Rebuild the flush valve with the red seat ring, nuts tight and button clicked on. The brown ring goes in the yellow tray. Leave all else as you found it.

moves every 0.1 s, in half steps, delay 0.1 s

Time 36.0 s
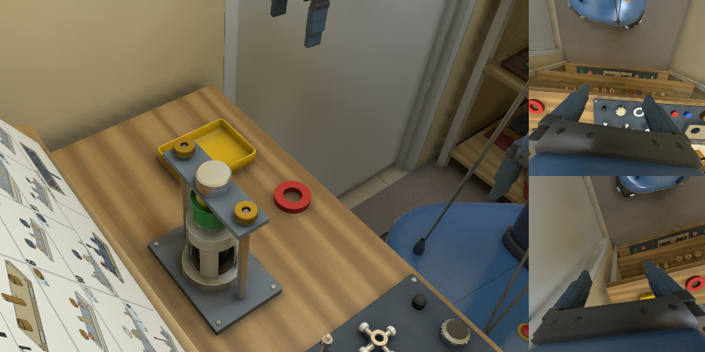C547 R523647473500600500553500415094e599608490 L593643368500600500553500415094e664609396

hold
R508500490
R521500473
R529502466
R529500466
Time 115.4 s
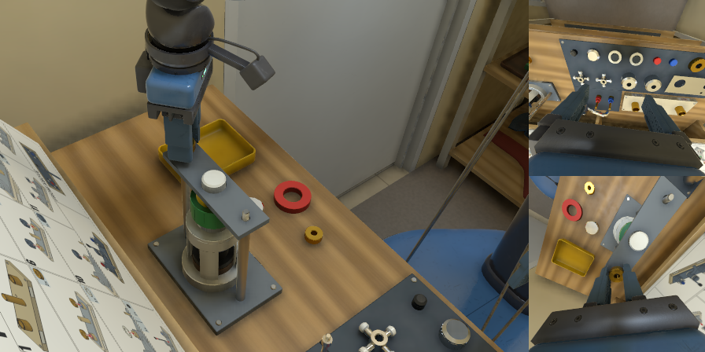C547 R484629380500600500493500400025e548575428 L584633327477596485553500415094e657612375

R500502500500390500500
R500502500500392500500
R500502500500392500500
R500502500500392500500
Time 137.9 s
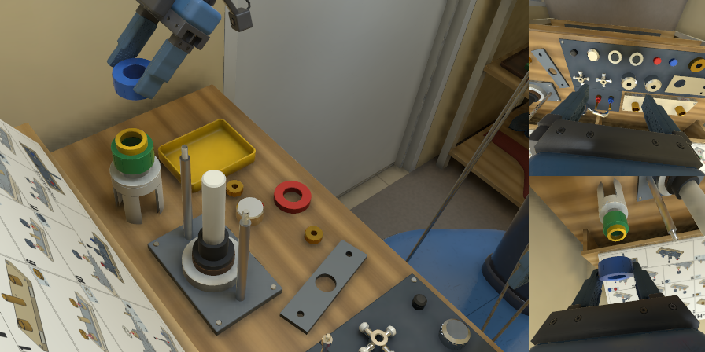C547 R464621401444570456562500421055e568602455 L584633327477596485553500415094e657612375

R460578553
R466584544
R472588536
R477592528
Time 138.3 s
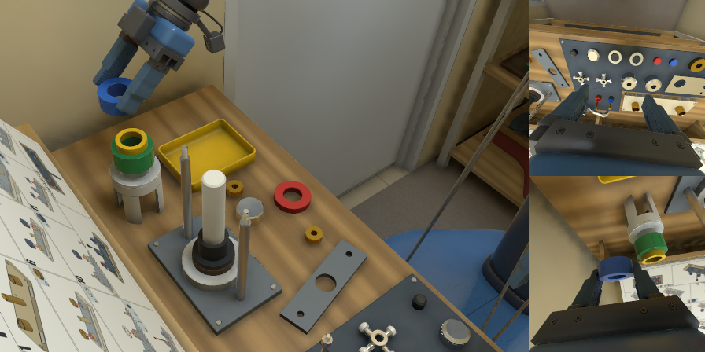C547 R456640412444570456562500421055e566601459 L584633327477596485553500415094e657612375

R483596522
R489598516
R492592510
R496574505
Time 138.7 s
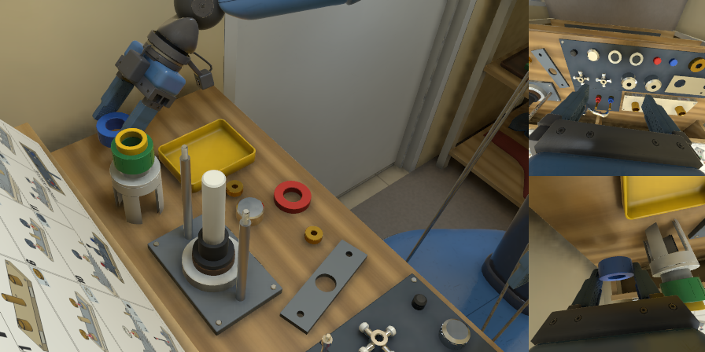C547 R452661416444570456562500421055e560598460 L584633327477596485553500415094e657612375

R501554502
R503538501
R500524500500500500517
R500512500
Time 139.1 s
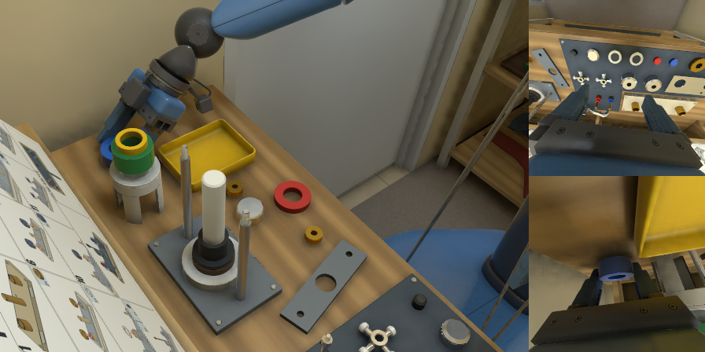C547 R452672417444570456562500421055e554594459 L584633327477596485553500415094e657612375

hold
hold
hold
hold
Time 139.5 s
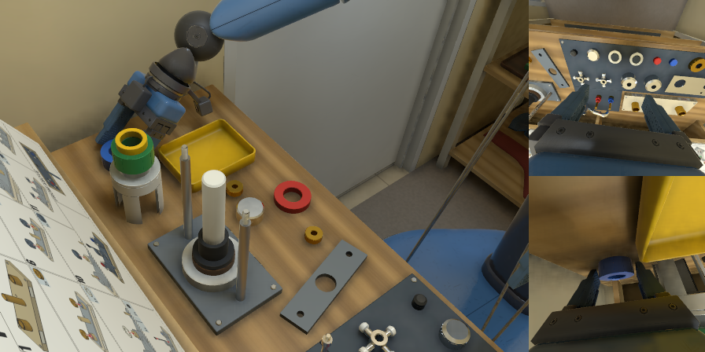C547 R452673417444570456562500421071e552593459 L584633327477596485553500415094e657612375

hold
hold
R512486509
R526470519
R539456525
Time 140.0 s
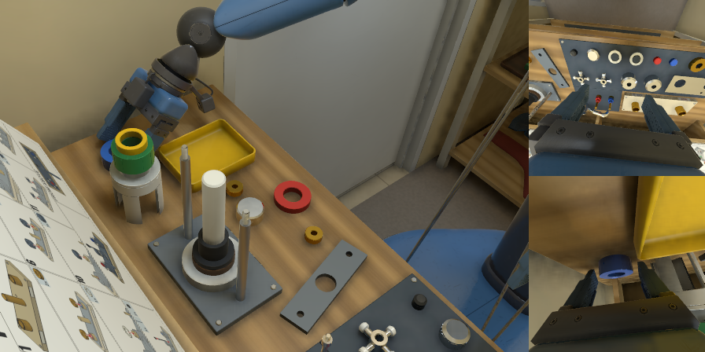C547 R453671418444571456562500421072e555595459 L583633327477596485553500415094e657612375

R547444527500500500482
R559442513
R570442488
R575450461
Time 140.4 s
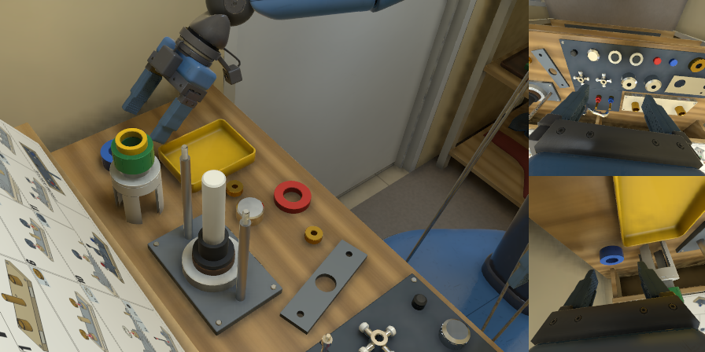C547 R465659422444571456561500421068e573605464 L584633327477596485553500415094e657612375

R574460441
R570470430
R566476424
R562482420
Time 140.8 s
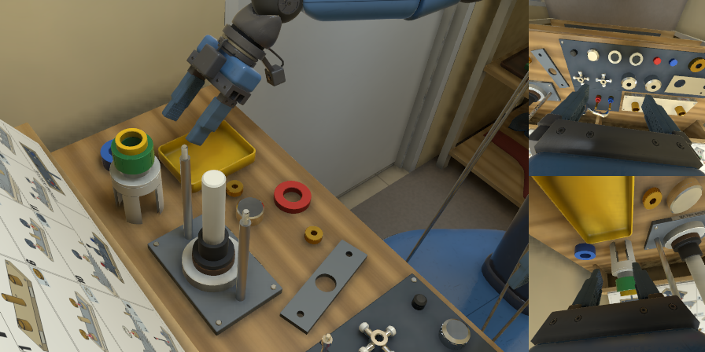C547 R481650409444571457561500421054e587610464 L584633327477596485553500416094e657612375

R558490415
R554494411
R550498409
R540508408
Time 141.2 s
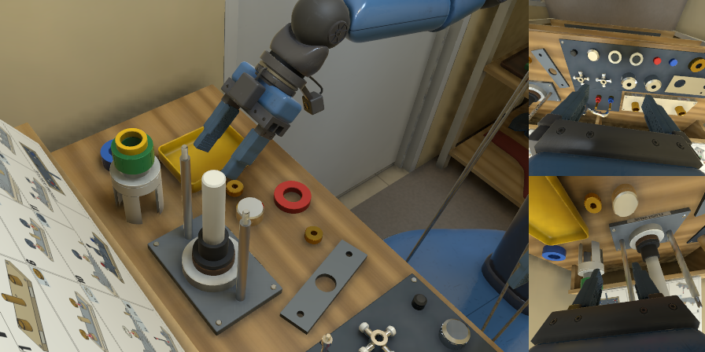C547 R494648390444571457561500421054e592610461 L584633327477596485553500415094e657612375

R529518410
R508528425
R486538446
R475540466
